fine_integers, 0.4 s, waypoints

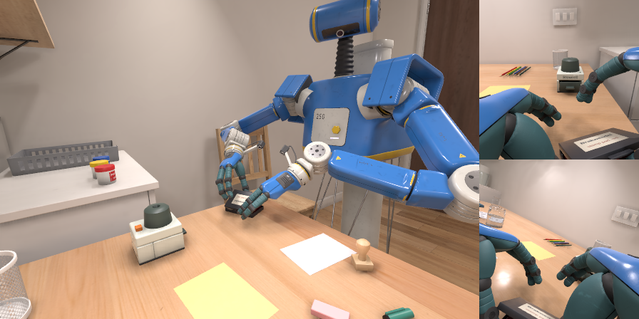R 544 41 806, 5 51 -86, 85 43 31, 84, tips 15 -3 125, 21 96 125, 4 96 125. L 528 93 780, 38 -55 -75, -88 -46 -11, 85, tips 16 3 125, 21 -97 125, 4 -97 125. Camera 845 603 1052, -47 -85 -22, -87 49 -5
54431,4123,80637,-13902,-24737,-7242,8389,1485,-270,12454,2122,9592,12533,438,9647,12534,52846,9331,77978,22772,-14548,9517,8538,1605,327,12479,2115,-9692,12548,444,-9730,12544

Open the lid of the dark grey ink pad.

56875,5385,83629,-13914,-24776,-7374,8372,1477,-250,12457,2118,9650,12507,436,9707,12536,52862,9374,77587,22853,-14639,9532,8513,894,314,12381,2115,-9698,12545,450,-9750,12493
